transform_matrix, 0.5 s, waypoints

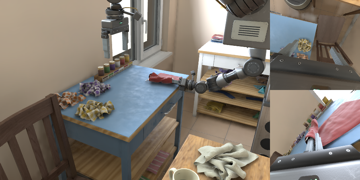R 484 -172 787, 100 4 0, 4 -82 -57, 5. L 468 427 1137, 0 0 -100, 0 100 0, 110. Base. Camera -41 1144 1385, 46 -78 -43, -86 -51 -1
right matrix: 0.027 0.035 0.999 0.484 -0.570 -0.821 0.044 -0.172 0.821 -0.570 -0.002 0.787; gripper: 0.005
left matrix: -1.000 0.000 0.000 0.468 0.000 1.000 0.000 0.427 0.000 0.000 -1.000 1.137; gripper: 0.110
base: 0.000 0.000 0.000

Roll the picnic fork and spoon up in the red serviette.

right matrix: 0.046 0.038 0.998 0.485 -0.821 -0.568 0.060 -0.176 0.569 -0.822 0.005 0.787; gripper: 0.000
left matrix: -1.000 0.000 -0.002 0.468 0.000 1.000 -0.002 0.426 0.002 -0.002 -1.000 1.137
